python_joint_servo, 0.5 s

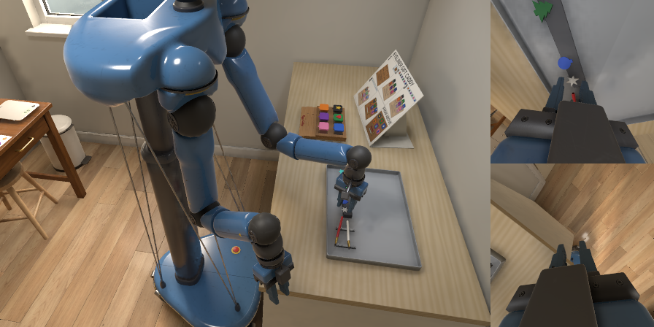R joints 40 -6 136 0 -114 0, 332 -427 960, 22 -18 -96, -64 -77 0, 28. L joints -28 27 81 0 -108 88, 530 -21 891, 0 0 -100, 87 -50 0, 32. Torso joints 697. Base. Camera 335 -897 1840, -14 73 -67, 99 17 -1
right.servo_j([0.699, -0.104, 2.380, -0.001, -1.988, -0.001])
right.gripper.move(0.028)
left.servo_j([-0.485, 0.466, 1.411, -0.001, -1.882, 1.536])
left.gripper.move(0.032)
torso.move(0.697)
base.move(0.000, 0.000, 0.000)

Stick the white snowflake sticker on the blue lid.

left.servo_j([-0.483, 0.464, 1.398, 0.000, -1.864, 1.535])
